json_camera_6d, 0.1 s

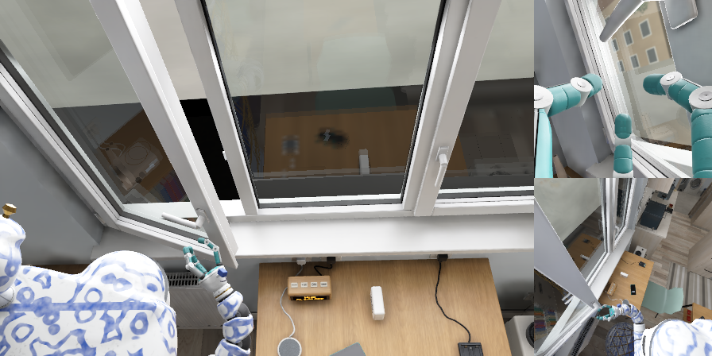R -227 215 1480, -57 -81 12, 45 -19 87, 44, tips 0 -31 146, 26 15 146, -26 15 146. Camera 2613, -12 -55 -83
{"arm": {"position": [-0.227, 0.215, 1.480], "rotation": [0.686, -0.554, -0.472, 0.448, -0.190, 0.873], "gripper": 0.044, "thumb": [0.000, -0.031, 0.146], "index": [0.026, 0.015, 0.146], "middle": [-0.026, 0.015, 0.146]}}

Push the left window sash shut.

{"arm": {"position": [-0.220, 0.209, 1.487], "rotation": [0.677, -0.523, -0.519, 0.464, -0.245, 0.852], "gripper": 0.045, "thumb": [0.000, -0.030, 0.147], "index": [0.027, 0.015, 0.146], "middle": [-0.027, 0.015, 0.146]}}
